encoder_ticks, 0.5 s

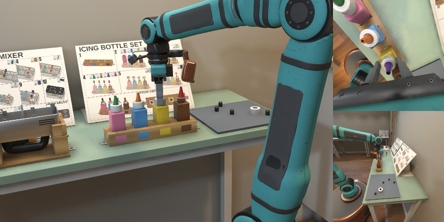R joints 4 -15 118 0 77 129, 491 -28 121, -1 0 -100, 74 -68 -1, 45. Camera -494 848 506, 70 -64 -31, -68 -73 -4
2092,1874,3395,2050,2927,3513,45

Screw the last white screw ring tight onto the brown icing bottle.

2157,1850,3360,2050,2983,3292,45
